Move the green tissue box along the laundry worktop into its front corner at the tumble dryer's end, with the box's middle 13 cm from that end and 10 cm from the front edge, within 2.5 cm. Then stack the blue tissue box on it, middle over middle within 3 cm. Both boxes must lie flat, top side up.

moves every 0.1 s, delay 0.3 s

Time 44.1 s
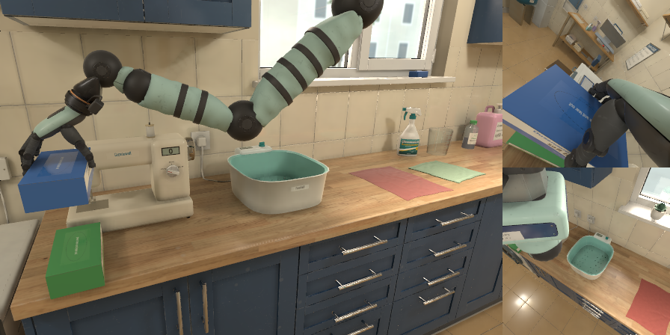C518 R395555417495599511407500462096t515486622i526610621m505607625r484607621l461600604e496533442

Ri501497501r500496501
Ri501497501r500496501
Ri501498501r500496501
Ri501498501r500496501
Ri501497501r500496501
Ri501497501r500496501
R499503501i501497501r500496501
R497516503500499500500i501497501r500496501
R496531506499499500500i501497501r500496501
R495540509498499500500t500505501i501498501r500496501
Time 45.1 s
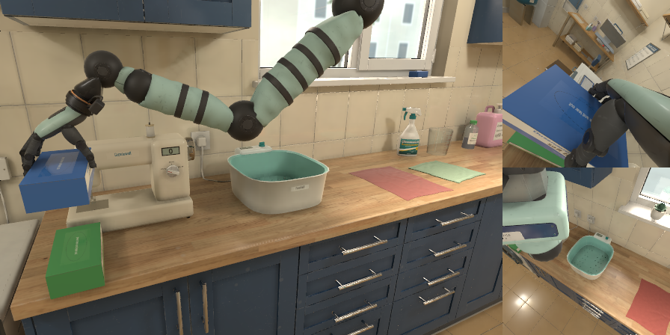C518 R395555417495599511407500462096t515486622i526610621m505607625r484607621l461600604e496533442

R493543509498498500500i502498501r500496501
R493545509498498501500i501497501r500496501
R494545508498498501500t498504501i501497501r500496501
R496542507i502497501r500496501
R497535504i502497501r500496501
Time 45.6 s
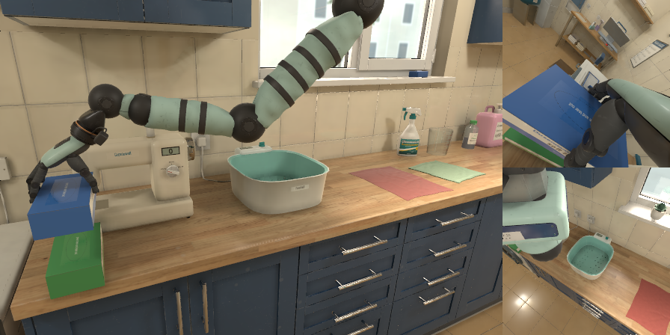C518 R392574421495600509409499460096t516487622i526611621m505607625r484607621l461600604e498535446

R499527502t499505501i502498501r500496501
R500517501i502498501r500496501
R499509500i502498501r500496501
R500505499i502497501r500496501
Ri502497501r500496501
